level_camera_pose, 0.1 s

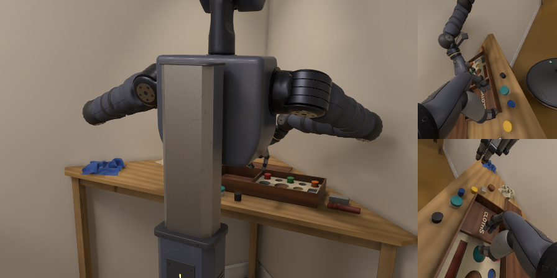R 198 448 1387, 0 100 0, -83 0 56, 35, tips 15 22 125, 24 71 126, 6 72 126, -10 40 66, -21 39 59. L -21 357 1364, 0 100 0, -96 0 27, 46, tips 15 -16 124, 23 -77 126, 6 -77 125, -10 -40 66, -21 -39 60. Base. Camera 550, 0 24 97, 100 -1 0
R550612597500600500417500556035t500500500i500500500m500500500r500500500l500500500 L495589591500600500404500527046t500500500i500500500m500500500r500500500l500500500 B500500500

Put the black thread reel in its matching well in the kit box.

R545612590500600500419500559037t500498500i500502500m500502500r500500499
